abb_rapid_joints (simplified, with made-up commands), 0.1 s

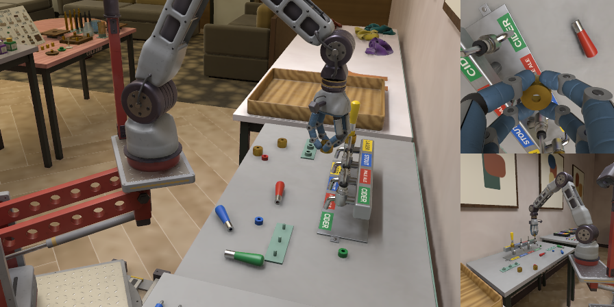R joints 37 20 106 0 53 -157, 719 -308 194, 1 0 -100, -49 87 0, 3, tips 20 -9 144, 18 10 145, -18 8 145, -18 -11 145. Torso joints 316. Base. Camera 129 -1254 700, 29 85 -45, 95 -31 2
MoveAbsJ [37.2,20.3,106.4,0.4,53.0,-156.5], v10, fine, tool0;
g_MoveTo 3.4;
Set_thumb [20.1,-9.3,144.4];
Set_index [18.4,10.2,145.3];
Set_middle [-18.4,8.3,144.8];
Set_ring [-18.4,-10.6,145.1];
Set_torso [315.7];
Set_base [0.0,0.0,0.0];

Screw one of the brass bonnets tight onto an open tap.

MoveAbsJ [42.0,23.1,99.3,0.0,57.0,-161.1], v400, fine, tool0;
g_MoveTo 0.0;
Set_thumb [17.1,7.7,135.4];
Set_index [19.4,-18.8,128.3];
Set_middle [-17.4,-16.7,129.8];
Set_ring [-17.4,17.4,129.1];
